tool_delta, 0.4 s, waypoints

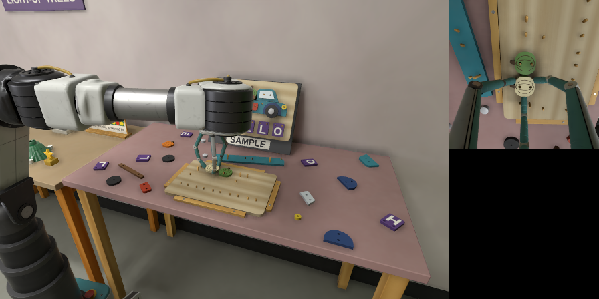R -53 518 841, 0 100 0, -76 0 -65, 46, tips 0 -28 199, 26 15 199, -25 15 199. Base. Camera 546, -1 47 88, 100 1 0

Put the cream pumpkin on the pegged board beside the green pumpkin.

R500501506500500500485t500506499i491495498m508496498
